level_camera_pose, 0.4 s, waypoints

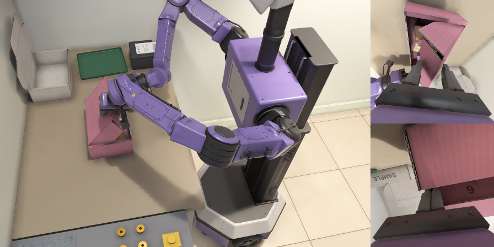R -263 946 943, -95 21 -25, 25 -2 -97, 6. L -229 881 790, -34 86 37, -93 -25 -27, 49. Base. Camera 1047, 3 77 64, 100 -4 0
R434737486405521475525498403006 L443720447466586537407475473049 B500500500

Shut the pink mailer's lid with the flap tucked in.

R434737486406520473527499404017 L442721447456583534411464474035
